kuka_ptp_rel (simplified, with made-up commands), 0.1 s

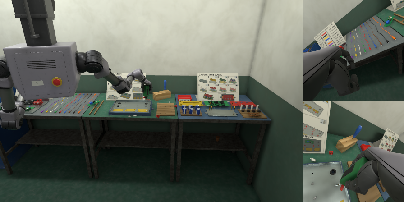R joints 37 27 53 -2 -64 47, 600 -606 964, 3 4 -100, 54 -84 -1, 35, tips 16 20 124, 23 71 126, 5 71 125, -13 69 121, -32 65 109. L joints 2 12 125 10 -89 6, 459 309 1007, 0 0 -100, -100 0 0, 6, tips 16 -31 108, 22 -61 109, 5 -43 74, -11 -40 66, -27 -38 60. Torso joints 552. Base. Camera -1062 -329 1599, 90 -18 -40, -20 -98 -1

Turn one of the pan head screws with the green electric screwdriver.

R: PTP_REL {A1 0.07, A2 0.02, A3 0.00, A4 0.01, A5 -0.06, A6 -0.04}
R: GRIP(20.5)
L: GRIP(6.0)
